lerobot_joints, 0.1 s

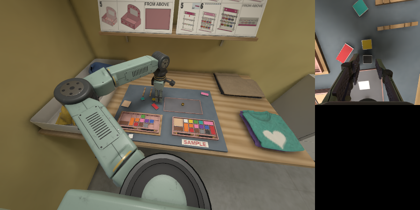R joints -60 101 89 104 79 88 53, 716 58 855, 0 -1 -100, 99 -13 0, 38. Torso joints 618. Base. Camera 233 10 1344, 64 8 -76, 13 -99 0
{"j1.pos": -59.6, "j2.pos": 100.7, "j3.pos": 88.9, "j4.pos": 104.2, "j5.pos": 79.1, "j6.pos": 88.3, "j7.pos": 52.6, "grip.pos": 31, "t1.pos": 618.2, "forward.pos": 0.0, "left.pos": 0.0, "turn_left.pos": 0.0}

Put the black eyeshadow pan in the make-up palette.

{"j1.pos": -59.4, "j2.pos": 100.2, "j3.pos": 89.5, "j4.pos": 104.1, "j5.pos": 79.7, "j6.pos": 87.8, "j7.pos": 52.6, "grip.pos": 31, "t1.pos": 618.1, "forward.pos": -0.2, "left.pos": 0.2, "turn_left.pos": 0.0}
